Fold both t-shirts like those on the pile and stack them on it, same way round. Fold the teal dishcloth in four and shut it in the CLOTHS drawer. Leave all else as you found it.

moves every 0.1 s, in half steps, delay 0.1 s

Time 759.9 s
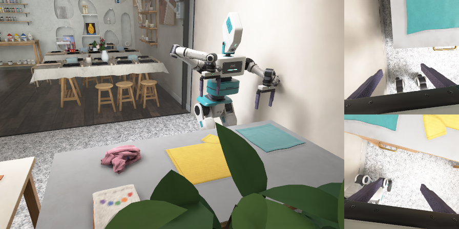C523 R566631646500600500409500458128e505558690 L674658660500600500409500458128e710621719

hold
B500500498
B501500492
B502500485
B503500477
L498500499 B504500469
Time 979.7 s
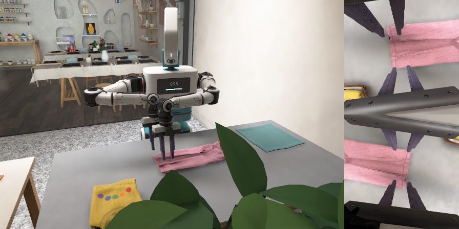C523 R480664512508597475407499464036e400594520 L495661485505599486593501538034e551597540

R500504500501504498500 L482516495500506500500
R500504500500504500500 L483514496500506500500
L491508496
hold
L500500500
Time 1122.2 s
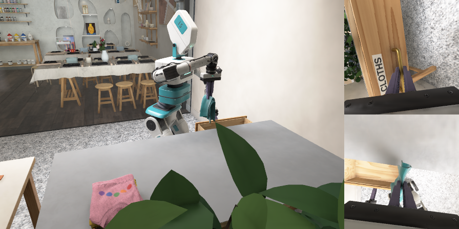C523 R561626613500600500406500467009e497574575 L596710672528553420482585550012e584639792

L498498506
hold
hold
R511500512502500497500
R523500523502500494500
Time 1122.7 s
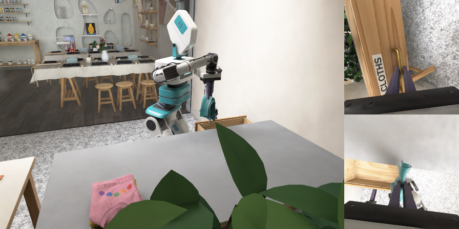C523 R561626613500600500406500466009e498574575 L595710673528553420482585550012e584639793

R530502527503502492500
R532504531504502491500
R536504533504500491500
R539504535503500488500
R544506536504500486500
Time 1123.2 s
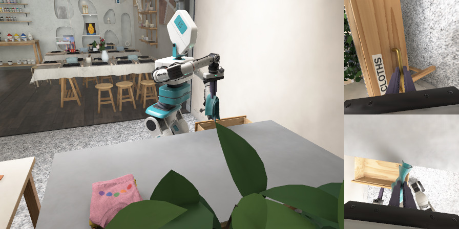C523 R572627622509600503406509467008e505574578 L595710673528553420482585550012e584639793

R545510537506500487500
R550512537506502487500
R552512537505500484500e526504512
R555514536505500484500e524506511
R556516535505500484500e526510512
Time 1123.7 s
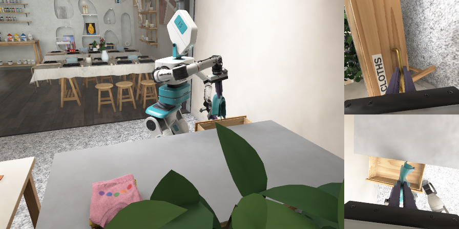C523 R584630631520598507408521467008e511575581 L595710673528553420482585550012e584639793

R561518531507500483500
R567518530505500482500
R568522531505500482500
R571526530507500483500
R570532529507500483500
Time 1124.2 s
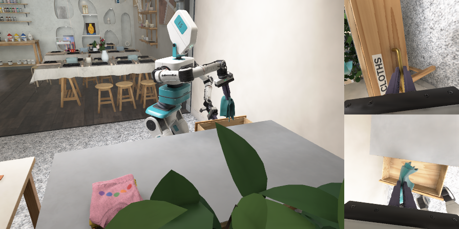C523 R602636640533593512412536469008e520580585 L595710673528553420482585550012e584639793

R566534527505500482500
R561534523505500482500e522524514
R554536519507502483500
R542538516507500483500
R532538514505500484500
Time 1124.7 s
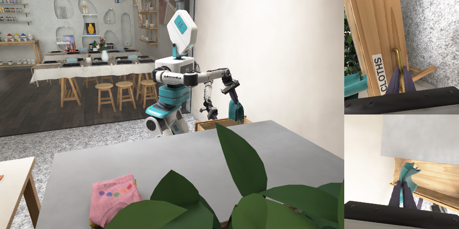C523 R620647647548586517419551471008e528589590 L595710673528553420482585550012e584639793

R522542510504500486500
R517544507503500488500
R514546504504500491500
R514546504503500492500
R509544504503500492500e499528502
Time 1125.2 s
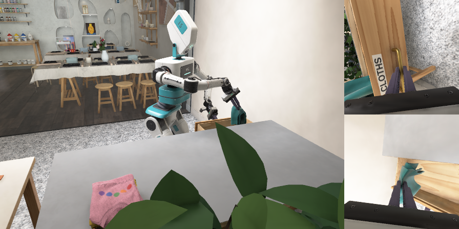C523 R625659649556581520424559473008e528597590 L595710673528553420482585550012e584639793

R508542503503500492500e496526499
R504540501503500492500e493522496
R502536501502500494500e493522496
R502516501
R500504500
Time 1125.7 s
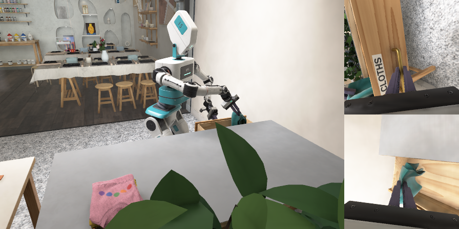C523 R627670650560577522428564474008e527605590 L595710673528553420482585550012e584639793

hold
hold
hold
hold
R500498500
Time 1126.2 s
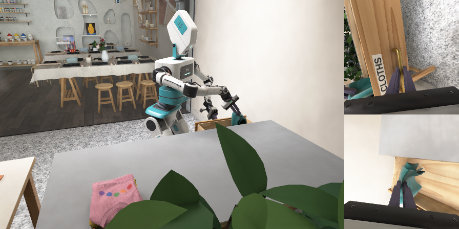C523 R627670650560577521427564474008e527605590 L595710673528553420482585550012e584639793

hold
hold
hold
hold
hold
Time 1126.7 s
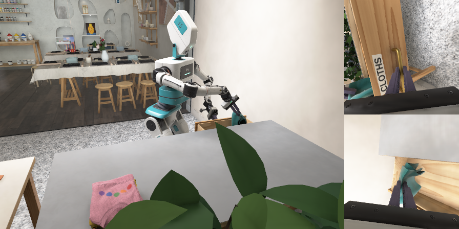C523 R627670649560577521427564474008e527605590 L595710673528553420482585550012e584639793

hold
hold
hold
hold
R500500500501500498500
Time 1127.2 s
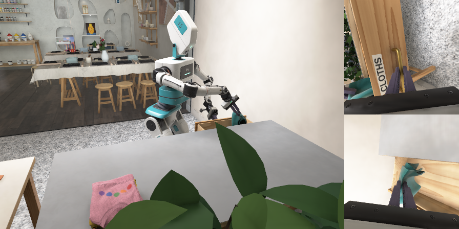C523 R627670649560577521427564474008e527605590 L595710673528553420482585550012e584639793

hold
hold
hold
hold
R502500501
R508504503
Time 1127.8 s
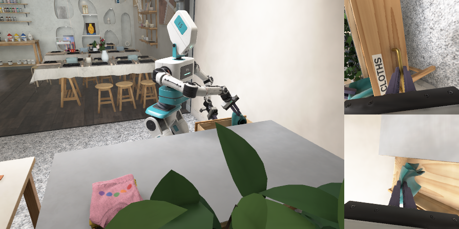C523 R627670649560577522428564475008e527605590 L595710673528553420482585550012e584639793

R516508505
R521510509
R522512507
R520516506
R518520505
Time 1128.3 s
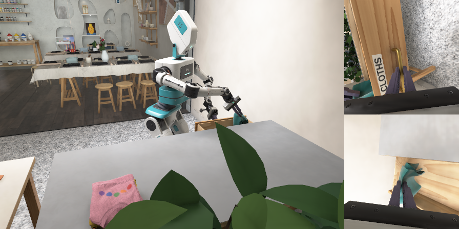C523 R632673651560577522428564475008e531607594 L595710673528553420482585550012e584639793

R516524505
R514526504
R512530503
R509536501
R495534497
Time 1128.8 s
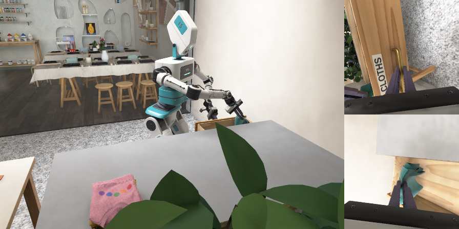C523 R635680652560577522428564474008e533611597 L595710673528553420482585550012e584639793

R481528492e489508491
R470522487
R466516487
R459512485499500502500
R458510484
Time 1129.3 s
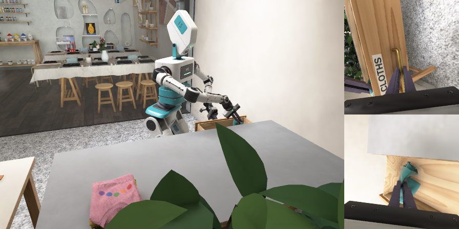C523 R630687650561576522428564474008e529614595 L595710673528553420482585550012e584639793

R458510484499500502500
R458510484499500504500
R456512483498500506500
R456514483497500508500e480492482
R458514484497500508500e484490485
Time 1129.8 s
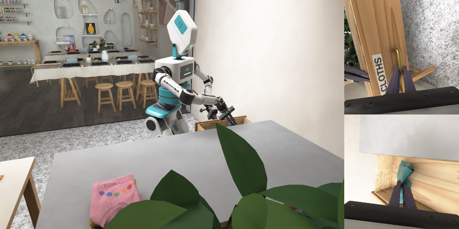C523 R618690645558579520426562474008e521615588 L595710673528553420482585550012e584639793

R459516483497500508500
R461520484496500509500
R462522485497498512500
R464524486496500514500
R464524486495500511500
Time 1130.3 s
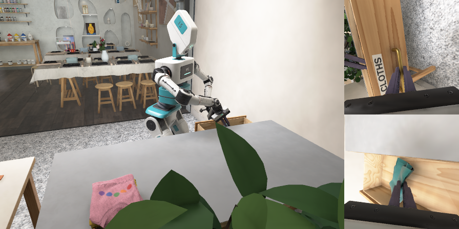C523 R606696640550585518420553472008e516614583 L595710673528553420482585550012e584639793

R467524488495500511500
R470524487497500512500
R473526487497500512500
R474526488495500511500e503494499
R478526490496500509500
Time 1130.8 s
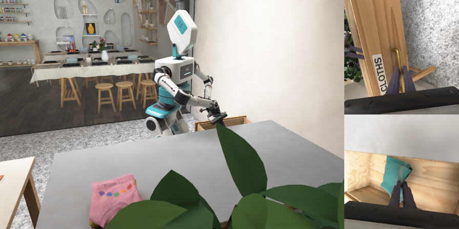C523 R597703637541590515415544470008e515614583 L595710673528553420482585550012e584639793

R481524492496500509500
R481524492496500509500
R484520495497500508500
R486520496498500506500
R489518495498500506500
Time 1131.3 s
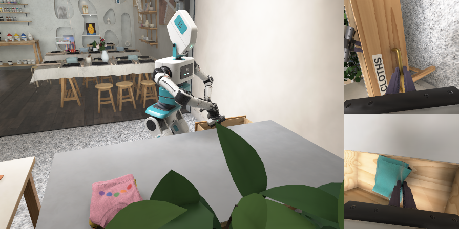C523 R593709635535593512412537469008e516615583 L595710673528553420482585550012e584639793

R494510498
R497504501
R498502499499500502500
hold
R500500500500500500516
hold
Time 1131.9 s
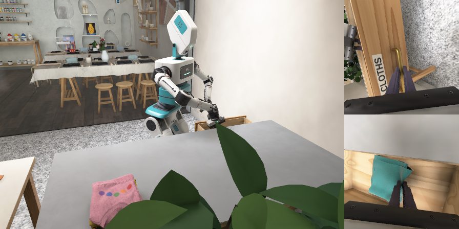C523 R591711634532594512411534469008e516616584 L595710673528553420482585550012e584639793

hold
hold
hold
hold
hold
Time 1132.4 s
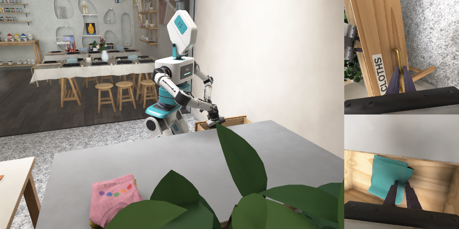C523 R591711634532594512411534469024e516616584 L595710673528553420482585550012e584639793

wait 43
R500500500500500500512
R500498500
R498496499500500500514
R497494501
R497494501
R497492498
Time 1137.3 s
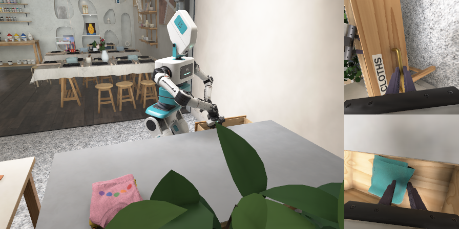C523 R591710634532594512411534469038e515616583 L595710673528553420482585550012e584639793

R495488497
R494480498
R494472498499500502500
R492466497e498472492
R489462498499500502500e495470489
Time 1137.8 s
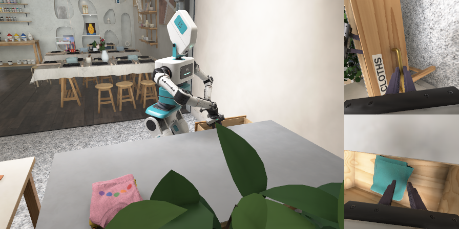C523 R589705633532594511411534468038e514611581 L595710673528553420482585550012e584639793

R487456498499500502500
R485452497499500504506
R487446498
R487444498498500503510
R484444499498500503500
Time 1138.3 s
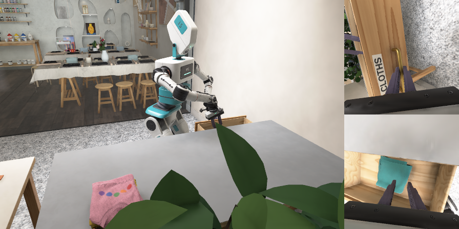C523 R585692632530595510411532468048e511604578 L595710673528553420482585550012e584639793

R484444499499500504507
R483444496e490466493
R482444498499500504506e488462492 Le497498501
R482448498e490468493
R482452498498500503505
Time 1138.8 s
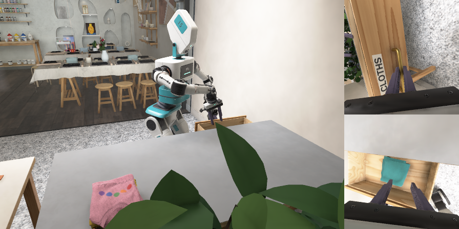C523 R581676632527596509410528468061e508595576 L595710673528553420482585550012e583639793

R482456498
R485460497501500503504
R488466497501500503500
R491472499
R493486500
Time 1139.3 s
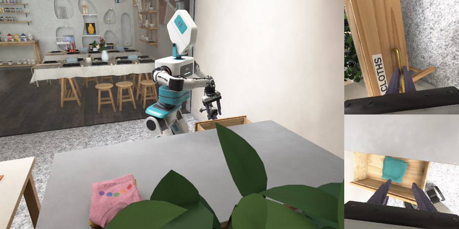C523 R577664631525596509409527468070e505590575 L595710673528553420482585550012e583639793

R497496501499500502500
hold
hold
hold
hold
R491496499500500500503 L503498495
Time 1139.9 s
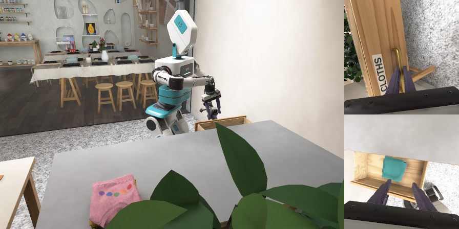C523 R576663631524597508409526468070e505589575 L595710673528553420482585550012e583639793

R482492498499500502508 L505498489
R478490497499500504500 L508498481
R477490499499500504514 L507498478
R472488499499500504500 L508498477
R469486496499500504506 L509498475
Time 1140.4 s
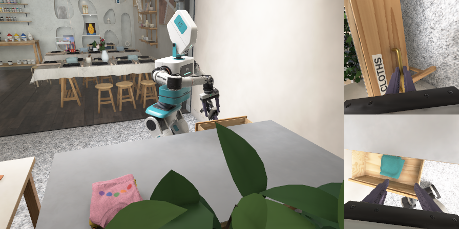C523 R571661631522597508408523468085e501588574 L597710670528553420482585550012e585640790

R466486497497500505500 L510498473
R465486499497500505508e485482497 L510498473
R464484496498500506500 L511498472
R462482496500500507507 L511498469
R463482497498500506500 L512498467
